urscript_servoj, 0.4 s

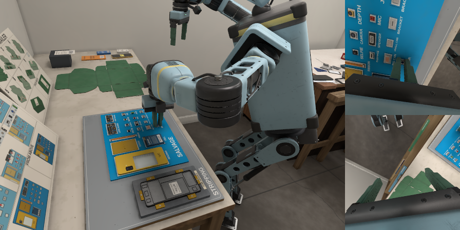R joints 139 0 -85 81 -67 98 -96, 425 77 271, 0 0 -100, 0 100 0, 110. L joints -41 94 55 128 -96 79 -3, 358 399 29, 1 0 -100, -71 -71 0, 10. Torso joints 417. Base. Camera 50 990 518, 32 -77 -56, -91 -42 5
servoj([2.4301, -0.0037, -1.4874, 1.4123, -1.1726, 1.7084, -1.6799]) # right
rq_move(0) # right
servoj([-0.7101, 1.6473, 0.9557, 2.2351, -1.6743, 1.3835, -0.0457]) # left
rq_move(232) # left
set_torso([0.417])
set_base([0.000, 0.000, 0.0000])

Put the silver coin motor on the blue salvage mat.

servoj([-0.6949, 1.6432, 0.9635, 2.2390, -1.6610, 1.4023, -0.0476]) # left
rq_move(222) # left
